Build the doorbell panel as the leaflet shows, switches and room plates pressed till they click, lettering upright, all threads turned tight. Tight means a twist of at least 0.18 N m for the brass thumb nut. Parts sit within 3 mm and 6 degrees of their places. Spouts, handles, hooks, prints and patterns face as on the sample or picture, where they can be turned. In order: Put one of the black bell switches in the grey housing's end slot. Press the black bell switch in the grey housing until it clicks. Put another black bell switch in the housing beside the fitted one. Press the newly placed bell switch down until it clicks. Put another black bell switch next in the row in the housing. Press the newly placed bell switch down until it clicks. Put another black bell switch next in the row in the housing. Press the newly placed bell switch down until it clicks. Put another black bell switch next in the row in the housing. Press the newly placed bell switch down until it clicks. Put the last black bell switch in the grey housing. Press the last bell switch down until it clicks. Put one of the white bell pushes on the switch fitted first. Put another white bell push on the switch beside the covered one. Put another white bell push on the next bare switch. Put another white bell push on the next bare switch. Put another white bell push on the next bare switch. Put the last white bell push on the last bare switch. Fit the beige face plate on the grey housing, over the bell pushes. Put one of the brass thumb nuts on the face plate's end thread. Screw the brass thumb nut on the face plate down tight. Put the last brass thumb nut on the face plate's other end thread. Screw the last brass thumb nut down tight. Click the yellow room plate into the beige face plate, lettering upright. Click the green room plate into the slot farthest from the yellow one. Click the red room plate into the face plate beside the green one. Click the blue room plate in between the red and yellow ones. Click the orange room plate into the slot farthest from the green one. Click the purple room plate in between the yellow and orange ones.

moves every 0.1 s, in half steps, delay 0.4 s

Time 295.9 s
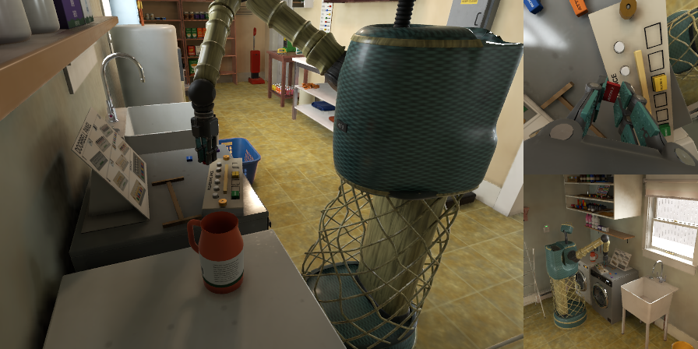C529 R454618499500600501590501457023e477481585

R550524448499478498500
R525534473497488499500
R509530489497494499500
R502520499
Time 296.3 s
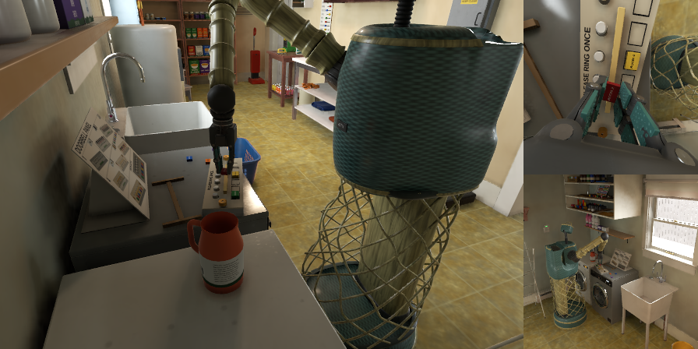C529 R471618481499600501600501495023e473479568

R500510500
hold
hold
hold
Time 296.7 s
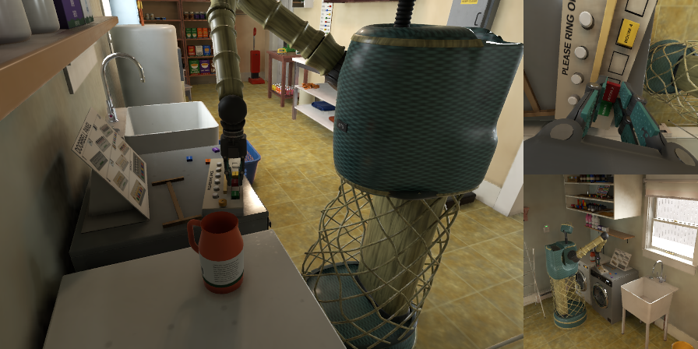C529 R478624474500600500600500507023e469482557

hold
hold
hold
hold
R502506499
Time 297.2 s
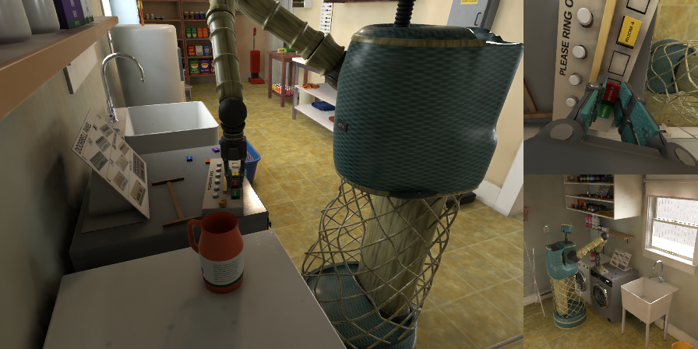C529 R478626474500600500600500507023e469482556

R502510499
R500512500
R500512500
R502516499
R502518499
R502524499
R500528500
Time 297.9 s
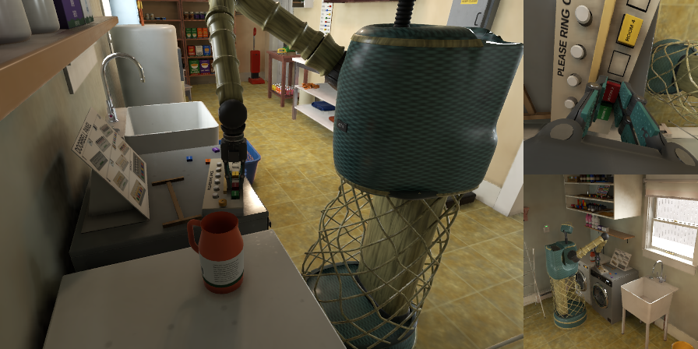C529 R478628474500600500600500507023e468484555

R500520500
R500508500
R500506500
hold
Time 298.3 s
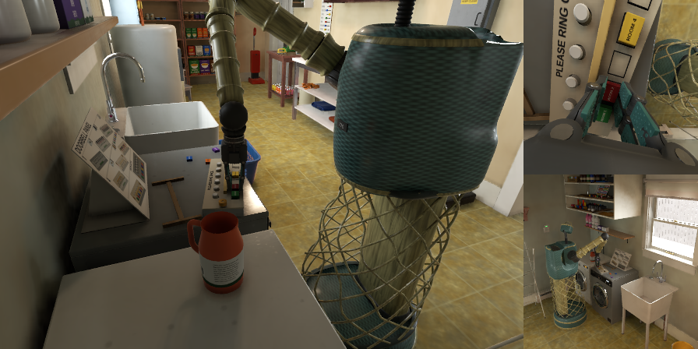C529 R478628474499600500600501507023e467484555

hold
R500502500502500499510
R500498500502500499507
R500482500
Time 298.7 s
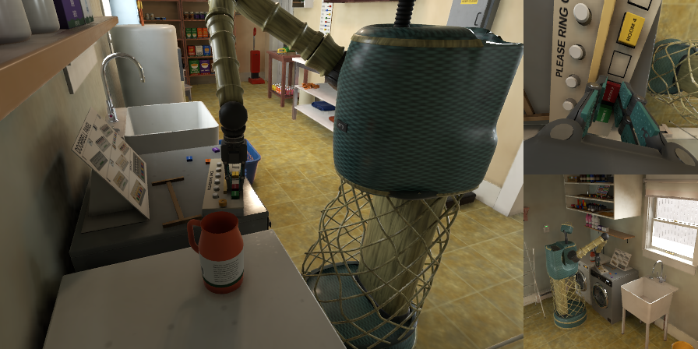C529 R478628474500600500600500507023e468484555

R496466506500502500500
R478462530500518500500
R459466555500538500500
R447480570500556500500
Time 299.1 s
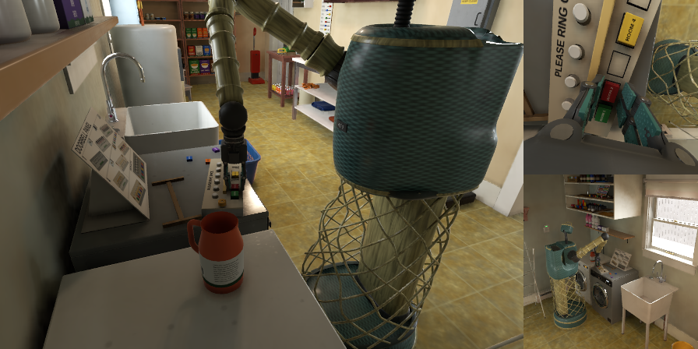C529 R478628474500600500600500507030e468484555

R446494574500568500500
R447500570500574500500e523486549
R451500562501574502500
R456500559503574501500
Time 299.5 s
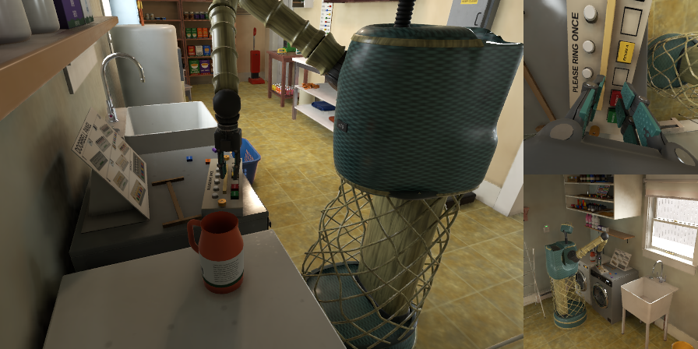C529 R472620482500600500599500487030e472480565

R459500555502574499500
R461500553500574500500
R461498553501574502500
R462498550503574501500
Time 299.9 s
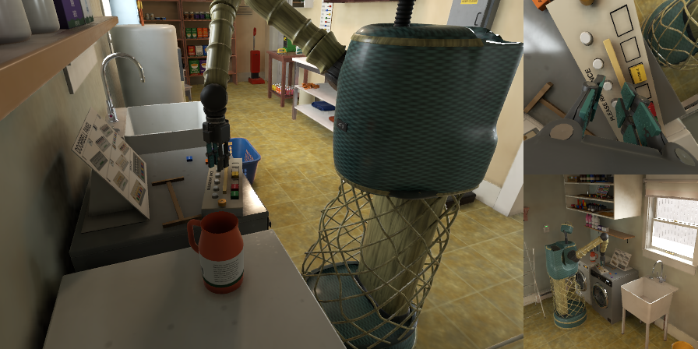C529 R461620497500600499578500437030e477477577

R464498550503574501500e519480500
R462500550501574502500e518480498
R462498550501572502500e515482499
R461498553501574502500e512484498
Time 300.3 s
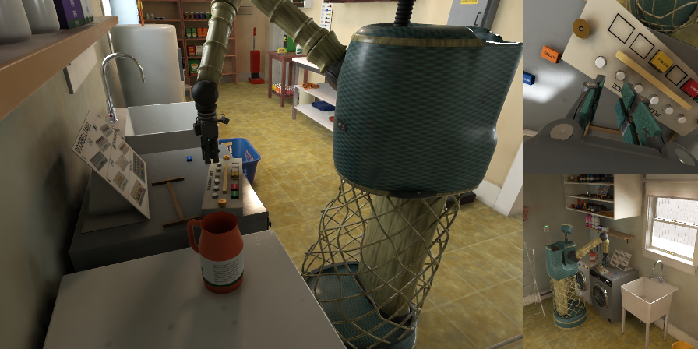C529 R452620509501600499531499405030e481475584

R462500552501574502500e511486494
R459500554500572500500e509488495
R457498556500572500500e507490496
R453500564503574501500e506492498
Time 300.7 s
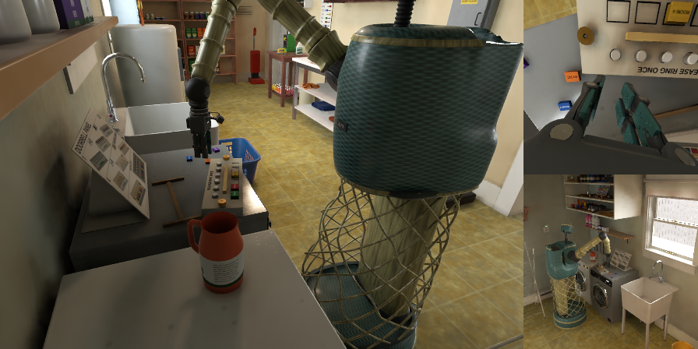C529 R443620521500600499468499405030e485471585

R450504567503572501500e501498497
R452516564501564502500e492508496
R458530558501554502500e483516493
R473540538500536500500e476520485
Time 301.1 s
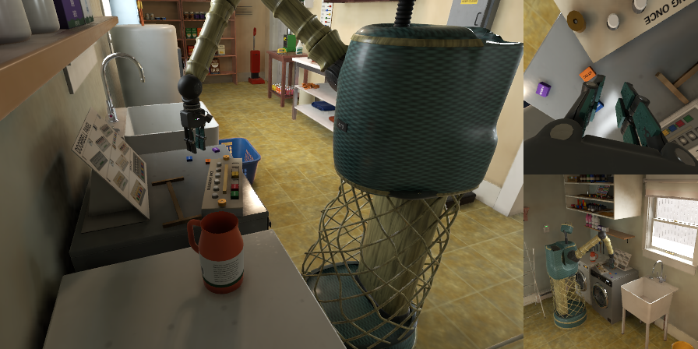C529 R434620532500600499427500431030e486469585

R488538514500518500500e477518480
R498526501e482512485
R501512497503502501500e491506490
Re496502495
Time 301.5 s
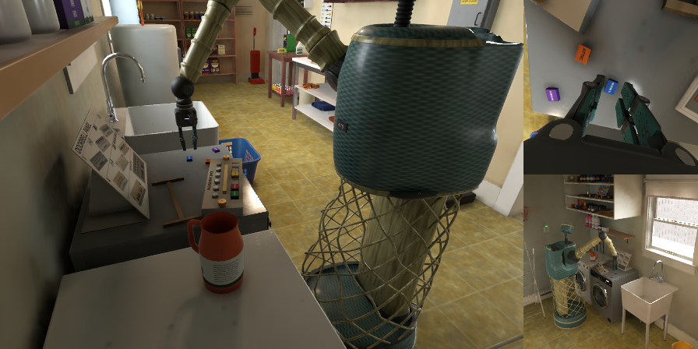C529 R425625546500600499404500471030e485471585

R502502499
hold
hold
hold
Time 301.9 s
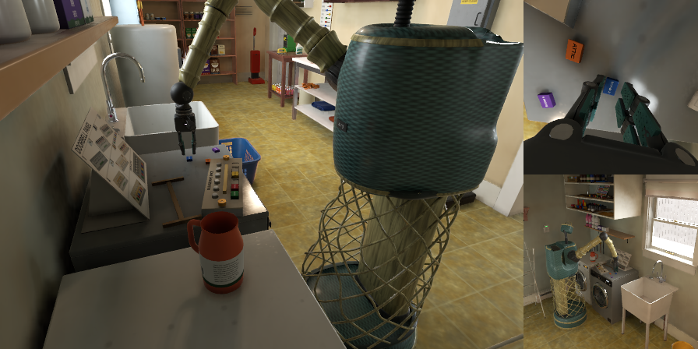C529 R424630547500600500403500476030e481474583

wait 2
R500508500500498500500
R498518501
R498526501
R497526499
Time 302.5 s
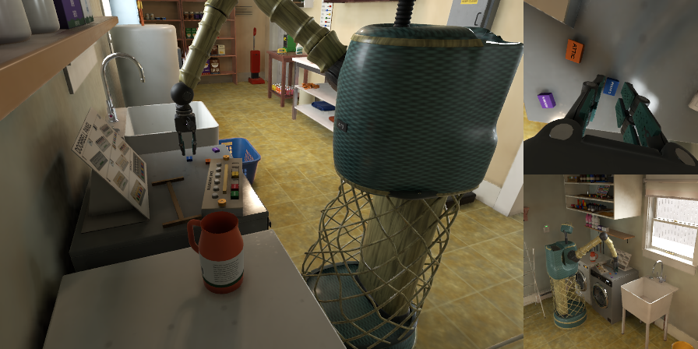C529 R424631547500600500403500476030e481474582

R499520498
R502510499
hold
R502500499
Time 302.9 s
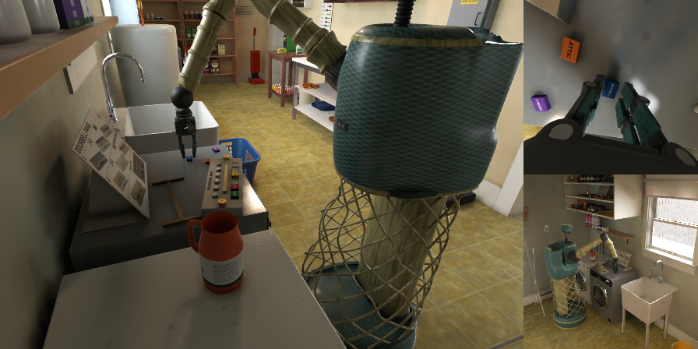C529 R423635547500600500403500475030e479476582

hold
hold
R500500500500498500470
hold
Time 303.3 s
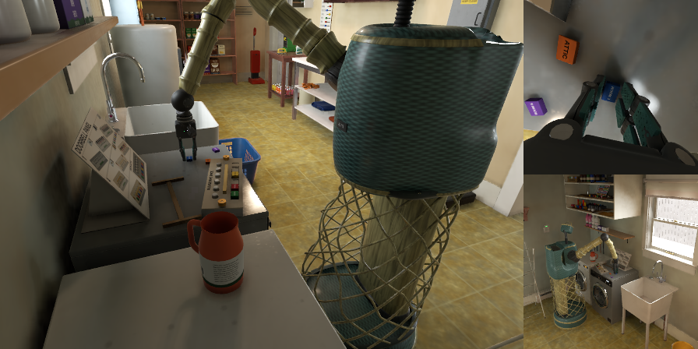C529 R424637547500600500403500475030e477478581

hold
hold
hold
hold
R501488497
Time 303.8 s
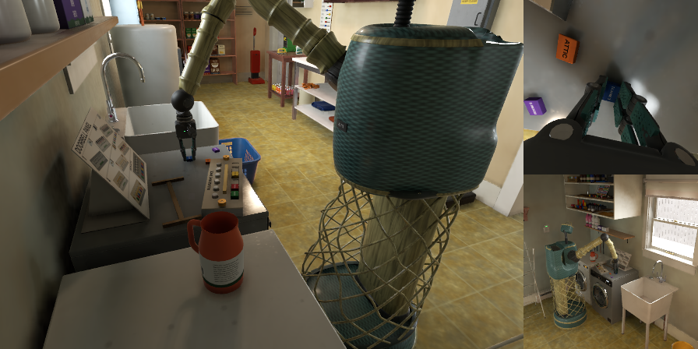C529 R423637547500600500403500474023e477478581

R501472497
R508450491500502500500
R520428479
R538426456500502500500
R559440430500504500500
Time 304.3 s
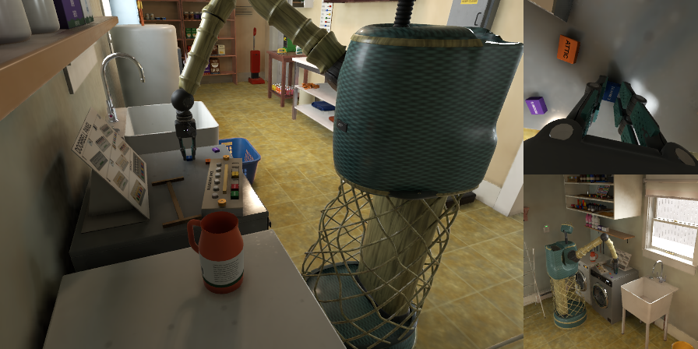C529 R423636547500600500403500475023e478478581

R573464413500506500500e528444426
R580484409499508498500
R580496409499508498500
R580498409499510498500
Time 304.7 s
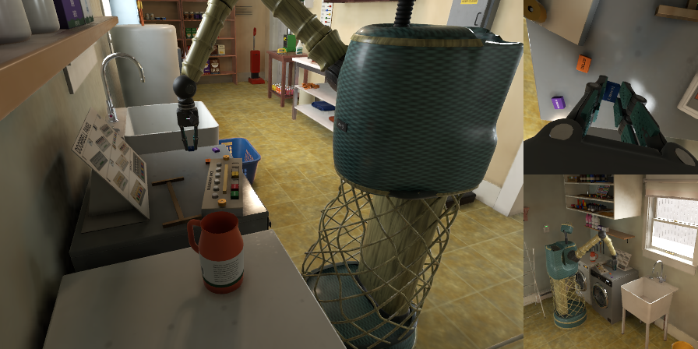C529 R429622540499600500403499476023e486468581

R581500406499510498500
R583500406499508498500
R581500406498508501500
R579500407498508501500
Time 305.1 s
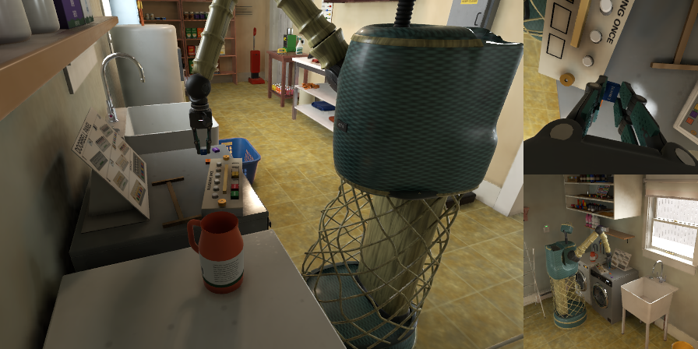C529 R449618518500600500401500483023e492456557

R576504412497508499500
R571512420
R552522439499504498500
R529534465
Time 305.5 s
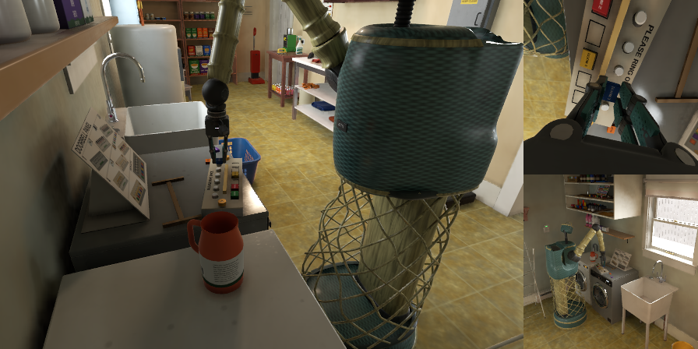C529 R464618501499600500401499489023e496451539

R510534486
R501522497
R500510500
hold
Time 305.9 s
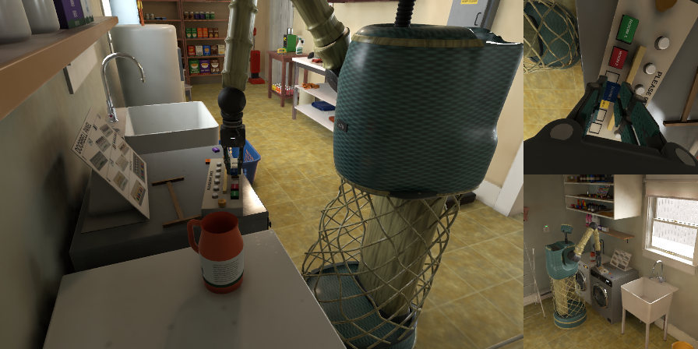C529 R477621486499600501400500493023e501450519

hold
hold
hold
R500500500
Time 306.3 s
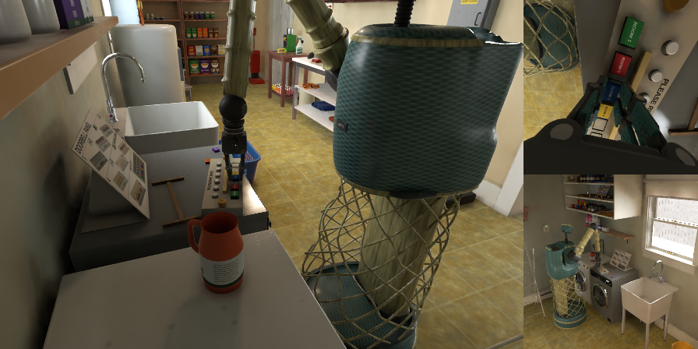C529 R478626485500600500400500493023e499454514

hold
hold
hold
hold
R500500500
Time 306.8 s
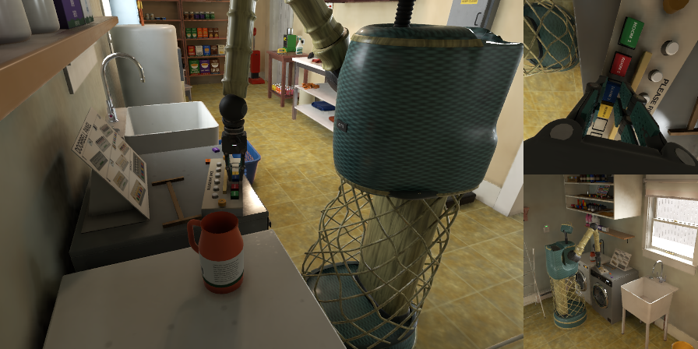C529 R478626485500600500400500493023e499454513

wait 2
R498506501
R496510501
R498512501
R500512500
R502516499
R502518499
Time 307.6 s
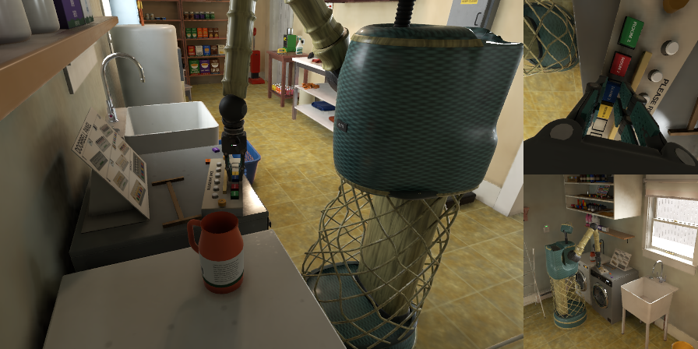C529 R478626485500600500400500493023e498454513

R500526500
R500530500
R500520500
R500510500
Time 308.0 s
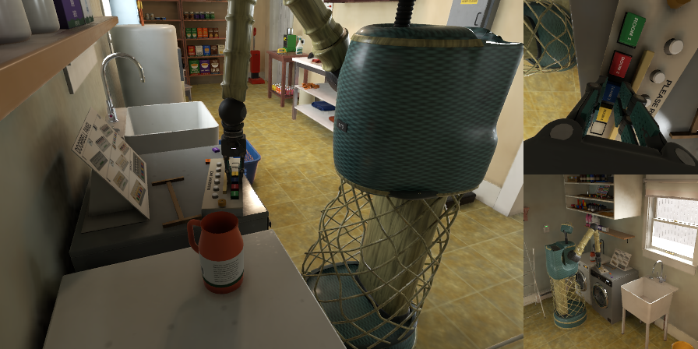C529 R477628485500600501400500493023e497456511

R500506500
hold
hold
R500504500498502501510
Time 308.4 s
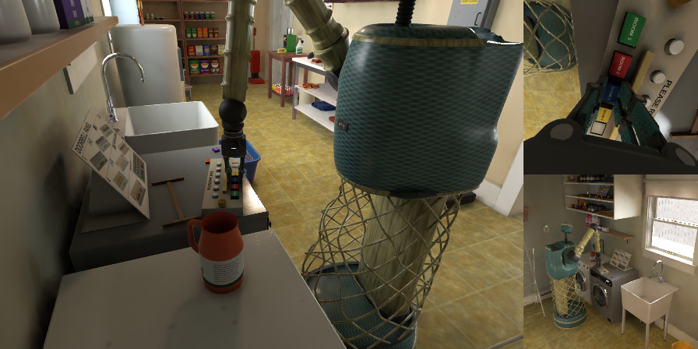C529 R477628485500600500400500493023e497456512

R500498500498502501507
R501480502500500500500
R494462508
R479462538
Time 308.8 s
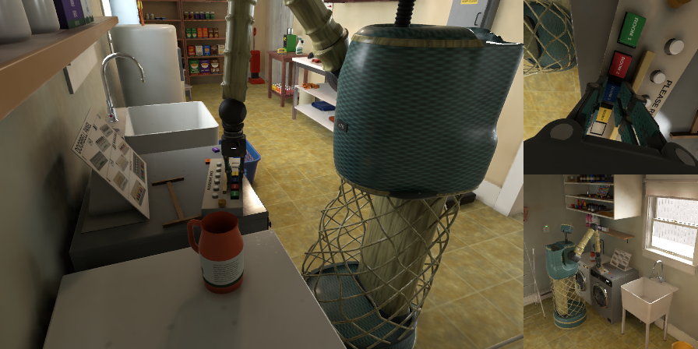C529 R477628485500600501400500493023e497456511

R459470573500498500500
R444484594500496500500
R437494605500496500500
R437500609500494500500e479510604
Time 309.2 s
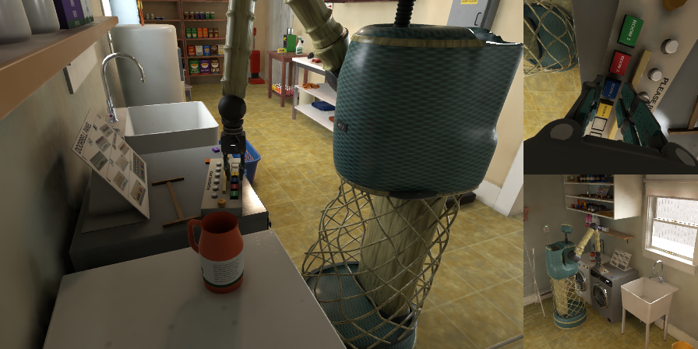C529 R477625486500600500400500493030e499453516

R437500609502494499500e485514602
R437498609503496501500e490516604
R439502608503496501500e492520604
R442514599503496501500e486528587
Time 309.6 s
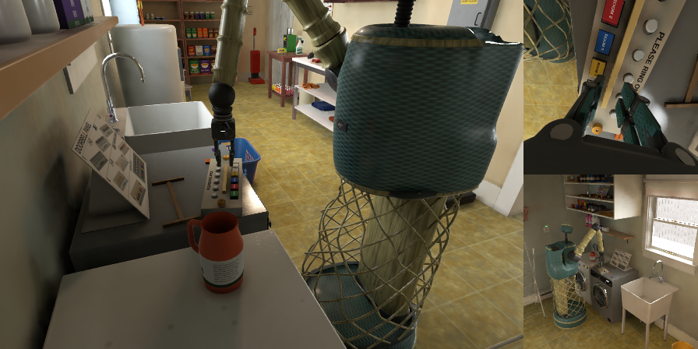C529 R466620505500600499400500491030e495452539

R451528583503496501500e480534561
R469540552e474532523
R486542521e470526491
R497530503e477516480
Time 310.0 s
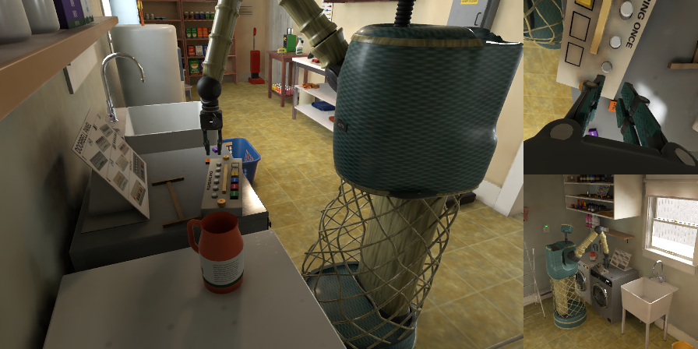C529 R452621528500600499401500487030e493456563

R499514498e488506483
R502506499500498500500e494502489
hold
hold
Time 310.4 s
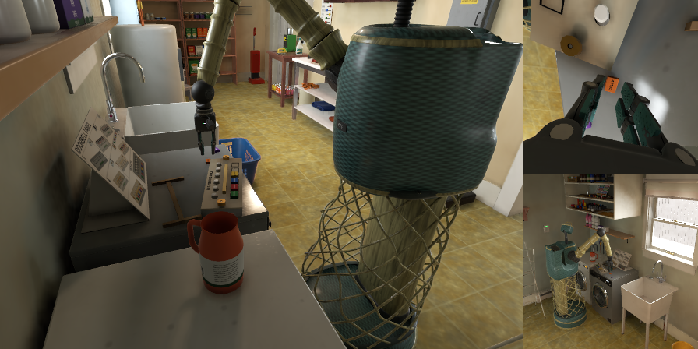C529 R445629541500600500401500486030e487463572

hold
hold
hold
hold
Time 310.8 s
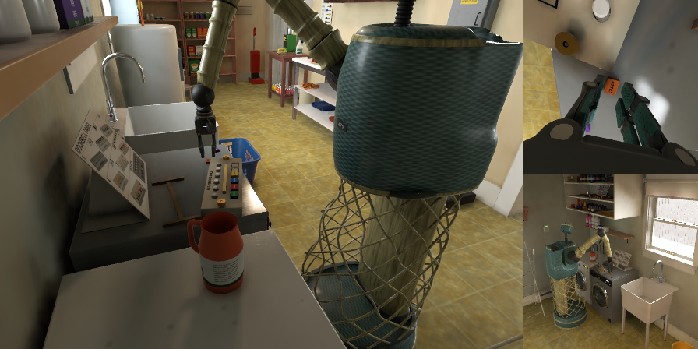C529 R445631541500600500401500485030e485464570

R499510498500498500500
R497518499
R497524499500498500500
R500526500500498500500
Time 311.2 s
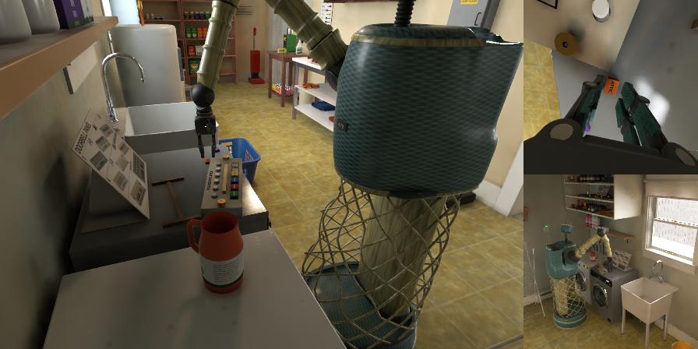C529 R445631541500600500401500485030e485464570

R502520499
R502512499
hold
hold
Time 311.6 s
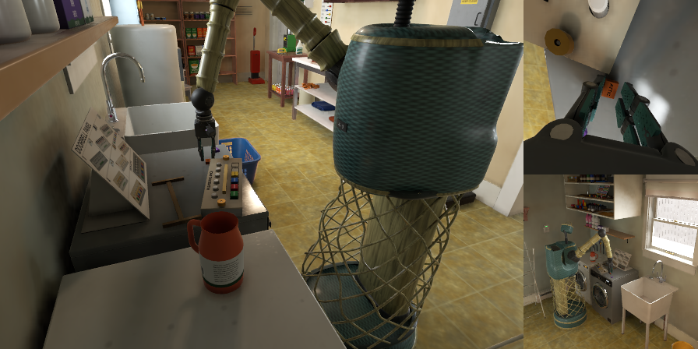C529 R445636541500600500401500483030e482468568

hold
R500500500500500500470
hold
hold
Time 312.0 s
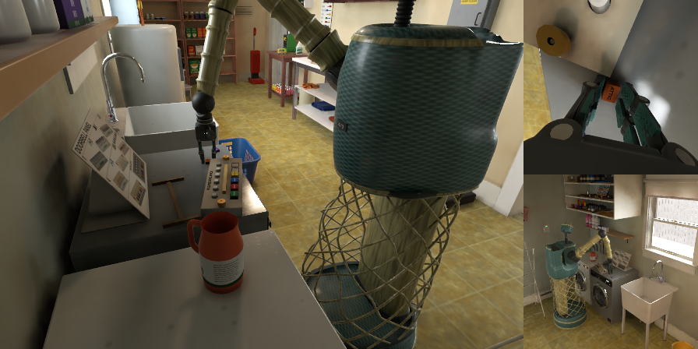C529 R445637541500600500401500483030e481469567

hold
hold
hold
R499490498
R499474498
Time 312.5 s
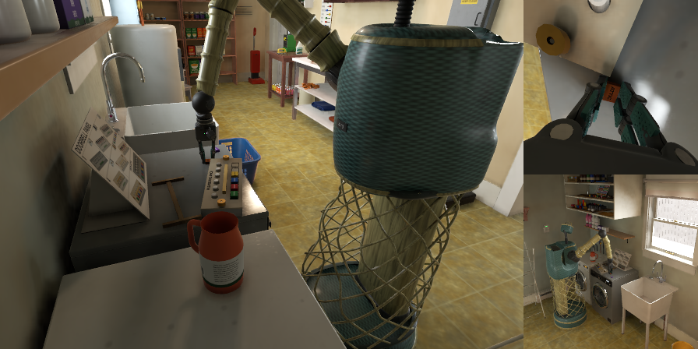C529 R445637541500600500401500483023e481469567

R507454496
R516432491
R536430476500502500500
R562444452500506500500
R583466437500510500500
